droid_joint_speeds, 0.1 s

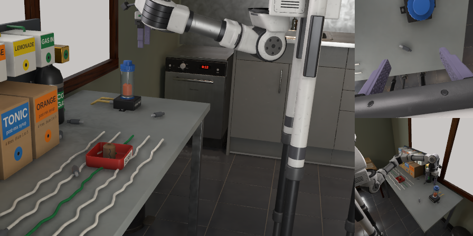R joints -25 103 77 98 75 101 106, 692 -214 273, 0 0 -100, -2 -100 0, 85. Torso joints 630. Base. Camera 270 1542 547, 15 -94 -30, -98 -17 4

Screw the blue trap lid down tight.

[0.00, 0.00, 0.00, 0.00, 0.00, 0.00, 0.00, 0.23, 0.000, 0.000, 0.000, 0.00]
